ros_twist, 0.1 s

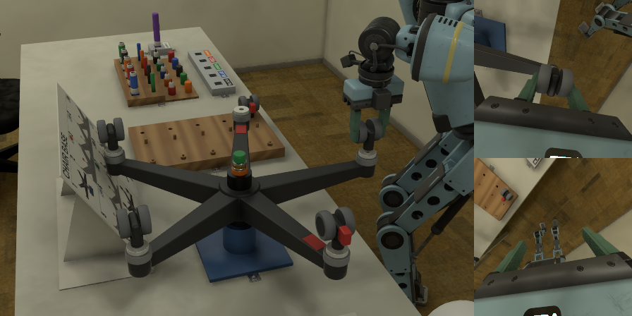R 402 -159 455, 0 0 -100, 0 -100 0, 110. L 183 500 202, 0 -2 -100, -85 -52 1, 51. Base. Camera 168 1633 803, 22 -83 -52, -97 -25 0

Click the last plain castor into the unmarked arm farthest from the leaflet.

right_twist: {linear: {x: 0.000, y: 0.000, z: 0.000}, angular: {x: 0.00, y: 0.00, z: 0.00}}
right_gripper: {position: 0.110}
left_twist: {linear: {x: -0.001, y: 0.000, z: -0.060}, angular: {x: 0.00, y: 0.00, z: 0.00}}
left_gripper: {position: 0.038}
cmd_vel: {linear: {x: 0.000, y: 0.000}, angular: {z: 0.00}}
